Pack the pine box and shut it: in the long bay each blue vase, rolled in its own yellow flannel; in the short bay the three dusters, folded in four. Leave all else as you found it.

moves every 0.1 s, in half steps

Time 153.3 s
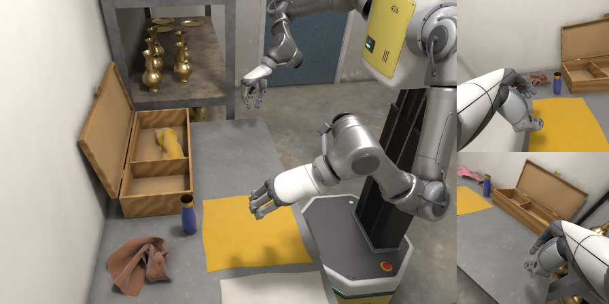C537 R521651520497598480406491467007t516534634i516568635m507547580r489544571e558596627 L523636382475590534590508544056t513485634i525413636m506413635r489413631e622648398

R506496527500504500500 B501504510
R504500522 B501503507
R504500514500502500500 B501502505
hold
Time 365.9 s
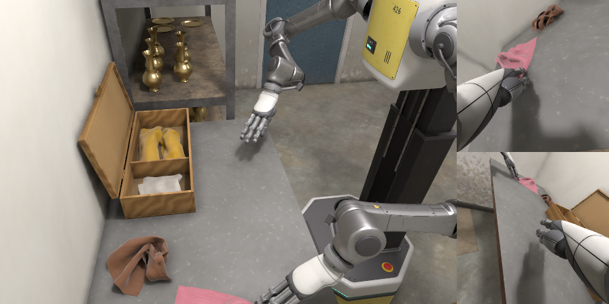C537 R531667497498600496446496416040t530605601i529655605m505666610r481656605e553613609 L542686353504600500594497534040t530395601i529344604m504334609r481343605e649635377

L518502549503508497500
L516502551503508497500m502507507
L513502552503510497500
L513504554504510495500
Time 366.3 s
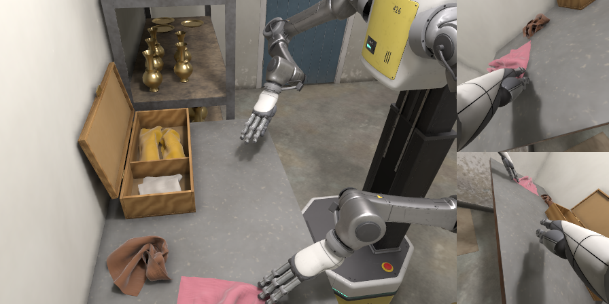C537 R531667497498600496446496416040t530605601i529655605m505666610r481656605e553613609 L544686363503600501596497529040t530395601i529344604m504335610r481343605e654636380

L515504555502508494500
L515502555501508496500
L514502557503508497500m503506506
L514504557504508495500
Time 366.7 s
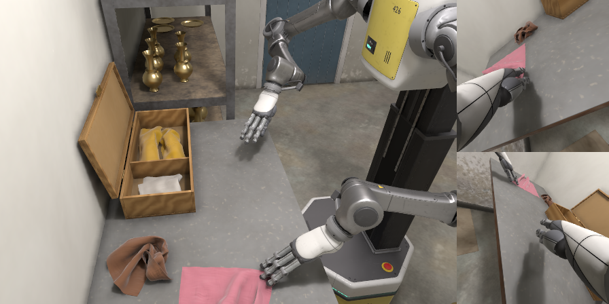C537 R531667497498600496446496416040t530605601i529655605m505666610r481656605e553613609 L547686374503600501597497524040t530395601i529344604m504335610r481343605e657638383

L515504555502508494500
L515502555501510496500
L515502555501508496500
L515504555503508497500m502505506
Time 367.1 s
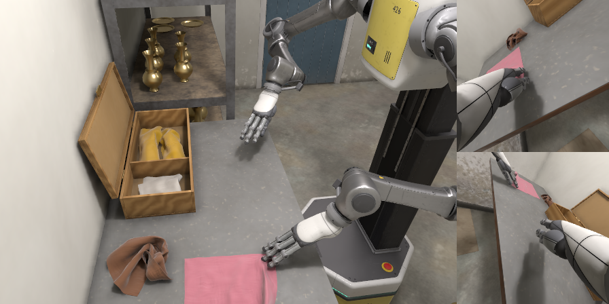C537 R531667497498600496446496416040t530605601i529655605m505666610r481656605e553613609 L549686385503600500598497519040t530395601i529344604m505335610r481343605e660640386

L513504554503506497500
L513502554502506494500m501505506
L513502552502506494500
L513504548501506496500
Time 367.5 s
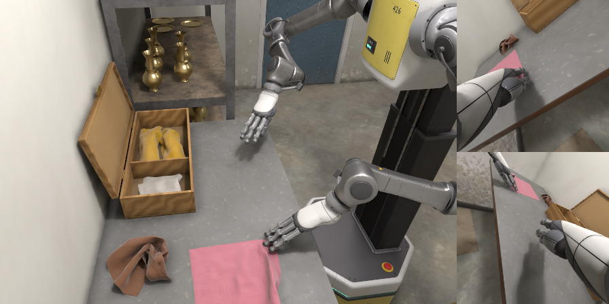C537 R531667498498600496446496416040t530605601i529655605m505666610r481656605e553613609 L552686396504600500599496515040t530395601i529344604m505334610r481343605e662642390

L511504541501506496500
L508502530
L507502519501504496500
hold
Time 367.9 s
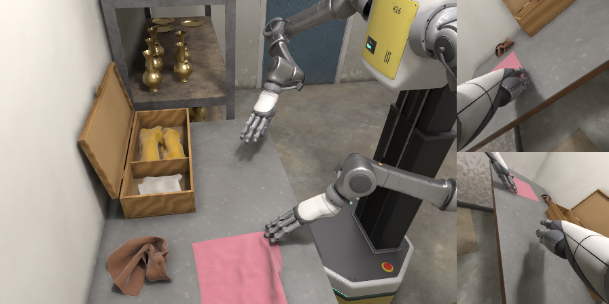C537 R531667498498600496446496416040t530605601i529655605m505666610r481656605e553613609 L553686401504600500599496513040t530395601i529344604m505334610r481343605e663644393

L503504505m502505505
hold
hold
L499490502501500498500
L498480501502502494500
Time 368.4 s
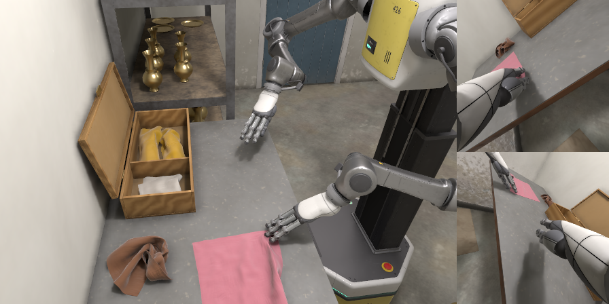C537 R531667498498600496446496416040t530605601i529655605m505666610r481656605e553613609 L553685401504600500599496513038t530395601i529344604m506338614r481343605e663644393

L495464496502502492500
L491454487m499497497
L490460470501498498500m498496495
L492474452501496498500m498496495
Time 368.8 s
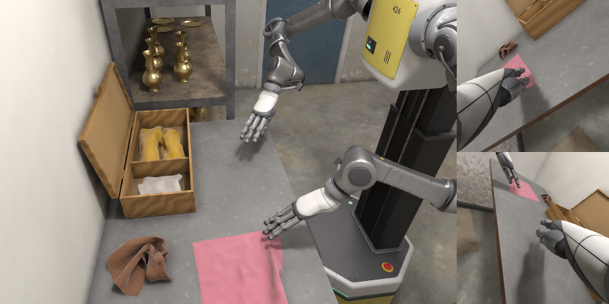C537 R531667498498600496446496416040t530605601i529655605m505666610r481656605e553613609 L551677396507600501599493513039t530395601i529344604m505336612r481343605e659641387

L490482428500496500500
L486486414500496500500
L485490410500494500500
L484494409
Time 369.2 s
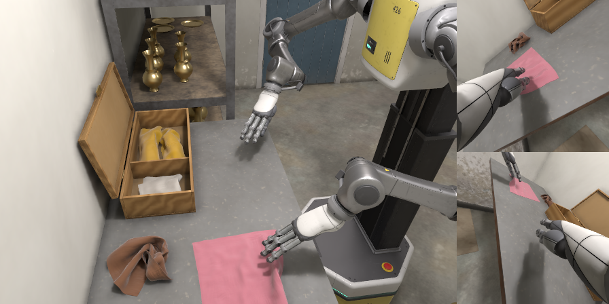C537 R531667497498600496446496416040t530605601i529655605m505666610r481656605e553613609 L548675380507600502598492516040t530395601i529344604m504335610r481343605e657635379

L483500411498496501500
L480504415498496501500
L478510420500496500500
L478514427500496500500
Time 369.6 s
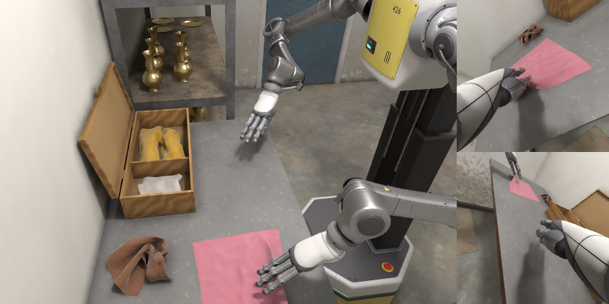C537 R531667497498600496446496416040t530605601i529655605m505666610r481656605e553613609 L543677360508600503598492519040t530395601i529344604m504335610r481343605e652630373

L485524445498496501500
L491530466
L496528484
L500522494
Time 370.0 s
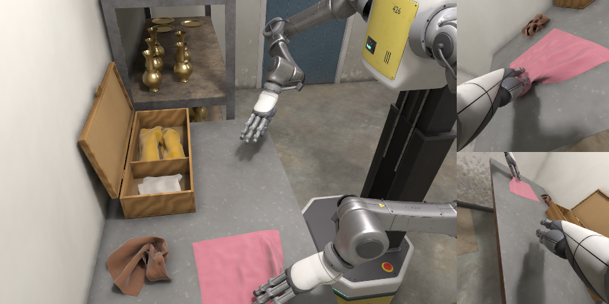C537 R531667497498600496446496416040t530605601i529655605m505666610r481656605e553613609 L541683352507600502598493520040t530395601i529344604m504335610r481343605e649630372

hold
hold
L501498502
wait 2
L501502502
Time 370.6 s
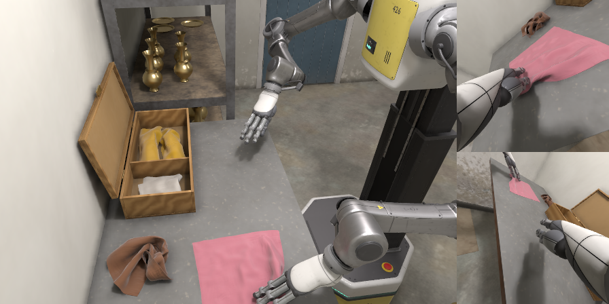C537 R531667497498600496446496416040t530605601i529655605m505666610r481656605e553613609 L541684352507600502598493520040t530395601i529344604m504335610r481343605e649631373

L502506501
L502508501
L503508503
L503502503m500501502
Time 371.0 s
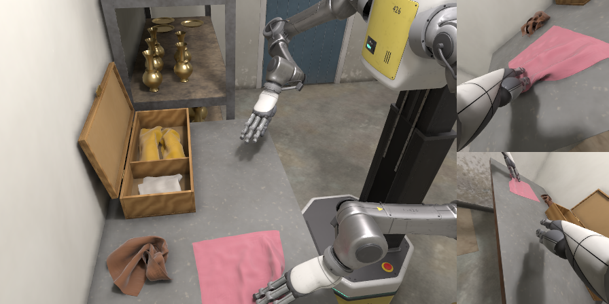C537 R531667497498600496446496416040t530605601i529655605m505666610r481656605e553613609 L541686352506600501598494520041t530395601i529344604m504333607r481343605e649631373

L501498502
L496498499m501503504
L492500500501502498500m501503504
L484500497501506498500m501503504
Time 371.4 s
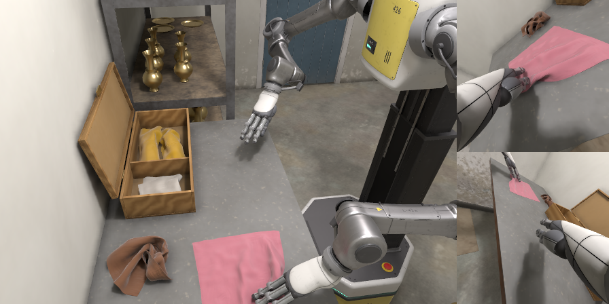C537 R531667497498600496446496416040t530605601i529655605m505666610r481656605e553613609 L540686352506600501598494520041t530395601i529344604m505333608r481343605e648631373

L476500497501508498500m501503504
L468502495501510496500m501504505
L464502495501512496500
L464502493501512498500
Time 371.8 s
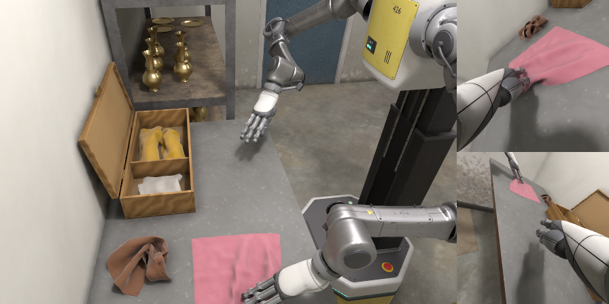C537 R531667497498600496446496416040t530605601i529655605m505666610r481656605e553613609 L534685351506600501599494513041t530395601i529344604m505333608r481343605e641630371

L466502494501512498500m500505506
L468502495501510496500
L472500496501508496500m500505506
L480502498501506496500
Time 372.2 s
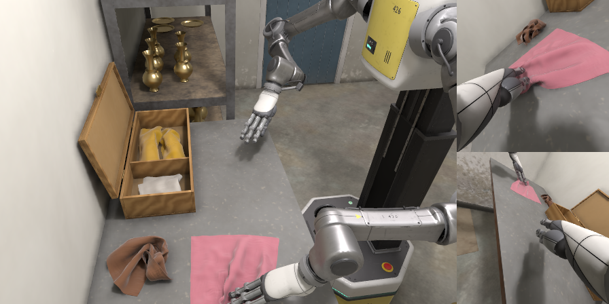C537 R531667497498600496446496416040t530605601i529655605m505666610r481656605e553613609 L526685349505600501600495506040t530395601i529344604m505334610r481343605e634628369

L488502498501506496500
Lm500504504
L499502502
Lm500504504
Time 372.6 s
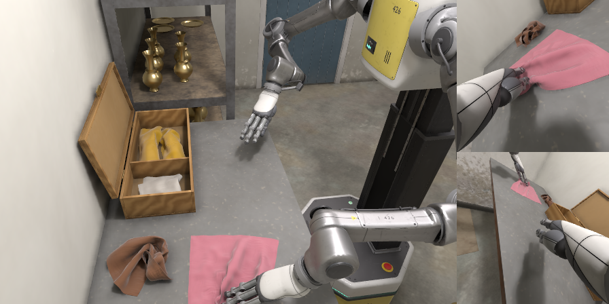C537 R531667497498600496446496416040t530605601i529655605m505666610r481656605e553613609 L524685348505600501600495503040t530395601i529344604m505334610r481343605e632627368

Lm500505504
hold
L501494502500500500500
L504488501499500498500
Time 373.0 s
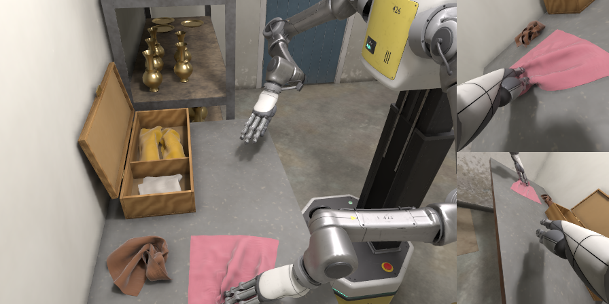C537 R531667497498600496446496416040t530605601i529655605m505666610r481656605e553613609 L524685349505600501600495503039t530395601i529344604m504336611r481343605e632627368

L506474502500500494500m501503504
L505452506500498492500
L505442510500498494500m500498499
L509448513499498496500m500496496
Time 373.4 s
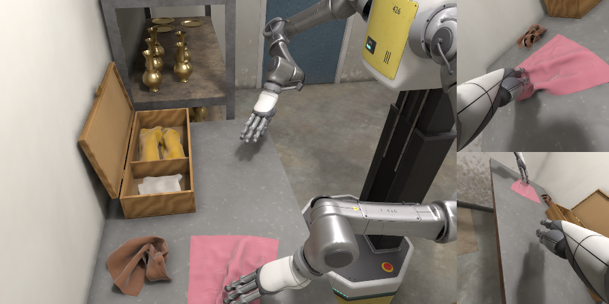C537 R531667497498600496446496416040t530605601i529655605m505666610r481656605e553613609 L525677349509600501600491504038t530395601i529344604m505339614r481343605e632624366

L513460521499498496500
L518472537501496498500
L524478553500494500500m500499499
L530482568500494500500
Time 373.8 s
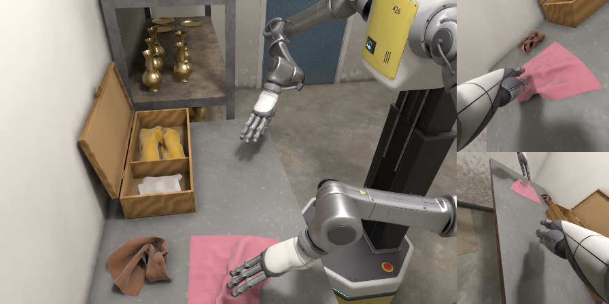C537 R531667497498600496446496416040t530605601i529655605m505666610r481656605e553613609 L528671356510599500599490507040t530395601i529344604m505335611r481343605e636623365

L534486579
L535490586501496498500
L535492586500494500500
L536494582
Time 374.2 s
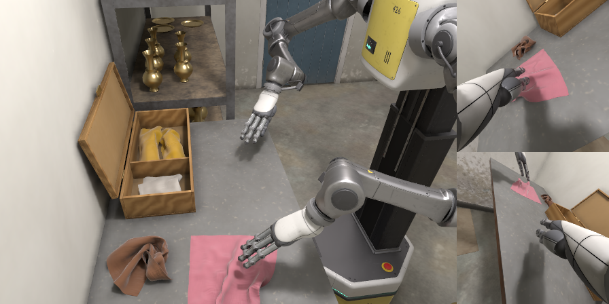C537 R531667497498600496446496416040t530605601i529655605m505666610r481656605e553613609 L536668374510599501599490511040t530395601i529344604m505335610r481343605e643628370

L538498574501496498500
L537506570
L537512564
L534516554
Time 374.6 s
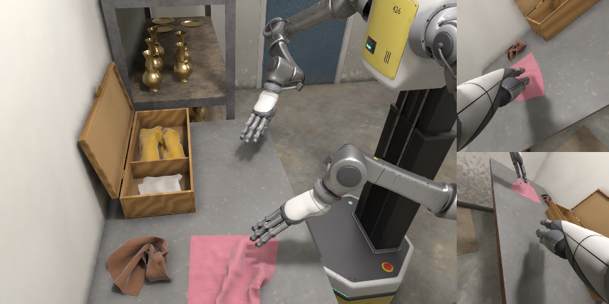C537 R531667497498600496446496416040t530605601i529655605m505666610r481656605e553613609 L543670389510599501599490513040t530395601i529344604m505335610r481343605e648633375

L529518542
L520514529
L512508516
L506502508
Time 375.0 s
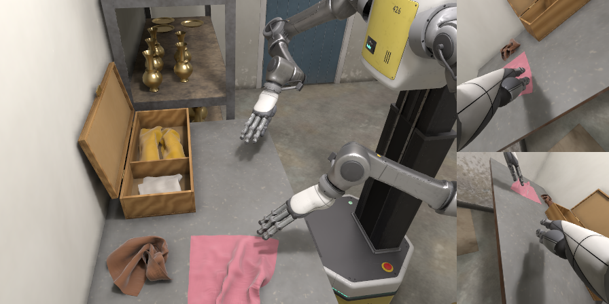C537 R531667497498600496446496416040t530605601i529655605m505666610r481656605e553613609 L548673395511599501599489513040t530395601i529344604m505335610r481343605e652636379

hold
hold
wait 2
L502500501
hold
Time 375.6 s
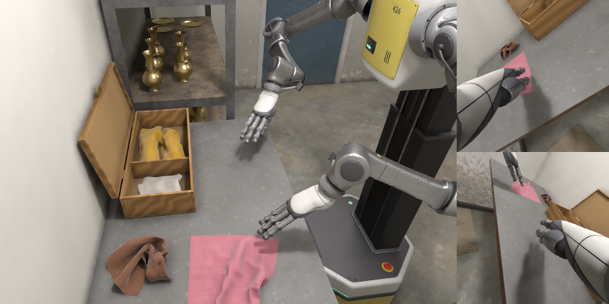C537 R531667497498600496446496416040t530605601i529655605m505666610r481656605e553613609 L548673395511599501599489513040t530395601i529344604m505335610r481343605e652636379

hold
hold
L507508504500494500500
L512518510500488500500
L514528515499480502500
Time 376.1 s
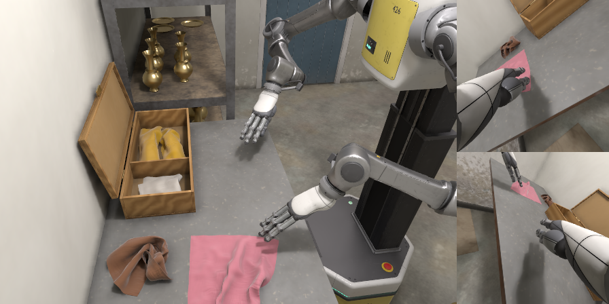C537 R531667497498600496446496416040t530605601i529655605m505666610r481656605e553613609 L549675396511599502598489517040t530395601i529344604m505335610r481343605e653638381

L513534519499476502500
L511532518500480500500
L506524514498484499500
L502514507
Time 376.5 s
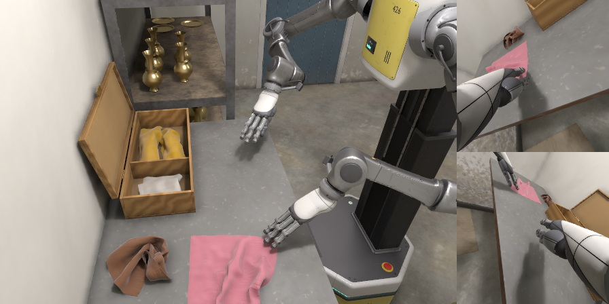C537 R531667498498600496446496416040t530605601i529655605m505666610r481656605e553613609 L551681399510599503595489530040t530395601i529344604m505335610r481343605e655644390

hold
L501498502
hold
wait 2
L502500501
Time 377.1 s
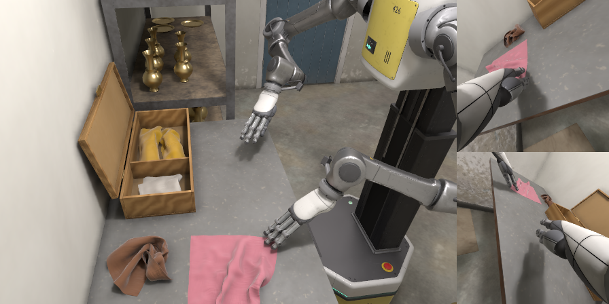C537 R531667498498600496446496416040t530605601i529655605m505666610r481656605e553613609 L551682400510599503594489533040t530395601i529344604m505335610r481343605e655644391

L502504501
L502508501
L502510501
L502508501
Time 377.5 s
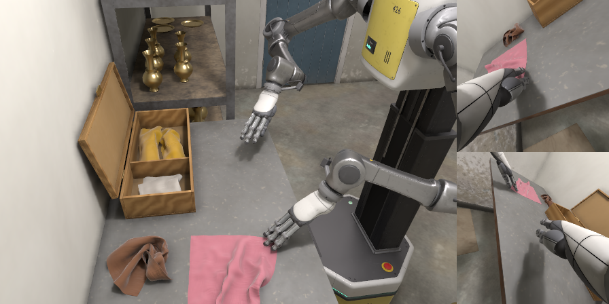C537 R531667498498600496446496416040t530605601i529655605m505666610r481656605e553613609 L551684400510599503594490533040t530395601i529344604m505334609r481343605e655645391

hold
L506502502
L511500499501502498500m500502502
L520500498501504498500m500502503
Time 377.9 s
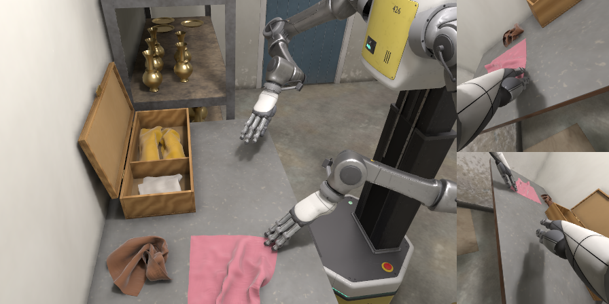C537 R531667498498600496446496416040t530605601i529655605m505666610r481656605e553613609 L552684399510600502594490532041t530395601i529344604m505333608r481343605e657645392

L533500495501506498500m499503504
L542500494502508499500
L547500491502510499500m499504505
L548500492501512498500m500505505
